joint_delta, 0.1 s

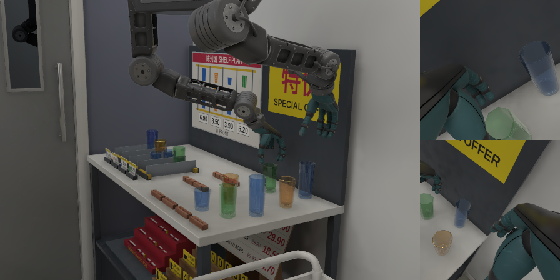R joints -58 2 17 138 32 -54 -11, 194 -284 270, -13 21 -97, 99 -2 -14, 96, tips 15 -12 123, 21 106 124, 4 106 125, -13 107 122. L joints 3 10 -59 84 -22 -50 54, 357 -44 121, 0 0 -100, -96 30 0, 65, tips 15 -7 125, 24 -86 125, 6 -87 125, -10 -40 66. Torso joints 726. Base. Camera -1003 -910 519, 75 63 -20, 65 -76 1

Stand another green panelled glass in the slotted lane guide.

L504485501444487540515501t500500500i500500500m500500500r500500500 B500500500
